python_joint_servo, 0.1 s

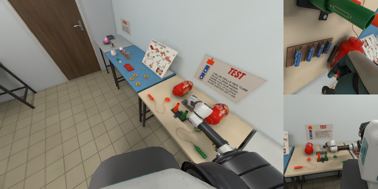R joints -17 44 104 -7 -45 -39, 412 -541 99, 34 -87 -34, 74 48 -48, 10, tips 15 28 124, 15 64 125, 7 44 74, -10 40 66, -22 39 60. Torso joints 391. Base. Camera 73 -22 691, 64 -14 -75, -21 -98 0
arm.servo_j([-0.303, 0.767, 1.819, -0.119, -0.788, -0.675])
arm.gripper.move(0.010)
arm.move_thumb(0.015, 0.028, 0.124)
arm.move_index(0.015, 0.064, 0.125)
arm.move_middle(0.007, 0.044, 0.074)
arm.move_ring(-0.010, 0.040, 0.066)
arm.move_little(-0.022, 0.039, 0.060)
torso.move(0.391)
base.move(0.000, 0.000, 0.000)

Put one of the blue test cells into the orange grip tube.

arm.servo_j([-0.199, 0.752, 1.786, 0.109, -0.815, -0.595])
arm.move_middle(0.006, 0.043, 0.074)
arm.move_little(-0.021, 0.039, 0.060)
